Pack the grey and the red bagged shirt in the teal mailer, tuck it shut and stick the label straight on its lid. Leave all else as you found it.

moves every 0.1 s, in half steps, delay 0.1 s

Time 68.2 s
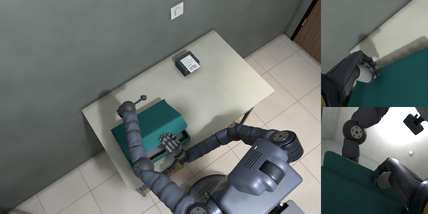C565 R477814349432453557525413458000t515542623i517555624m503553625r488552622l471556609e574831362 L432849396513597480561476424006t515464624i521442626m504442626r488442621l472440610e460792309

hold
Lt503499500i500496501
Lt525489497i501476502m500489504r499495502l500499500
Lt544473485i503444494m499459505r497474505l496490501
Lt546457470i505427477m500430495r496446499l490470497
Rt502534481i503480491r500496498l501496499 Lt525449458i504439471m501423478r496427480l486451486
Lt500454460i503466476r498442475l490454480
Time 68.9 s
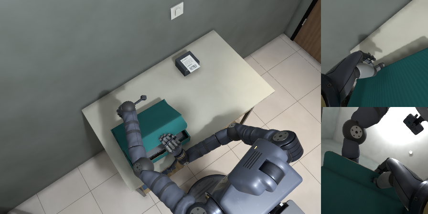C565 R477814349432453557525413458000t515542623i517555624m503553625r488552622l471556609e574831362 L432849396513597480561476424028t557441613i524391622m503404632r485417626l468429610e460792309

Lt491472475i501488488r499466478l496467479
Ri501482492m502487492 Lt495490491i499501501m500492492r500492493l500489492
Lt499506505i494519516m499514509r500507505l500497497
Lt496521513i491551527m499564516r502545520l502515510
Ri497485494m504488493 Lt484534514i492577522m501598488r505586501l511556511
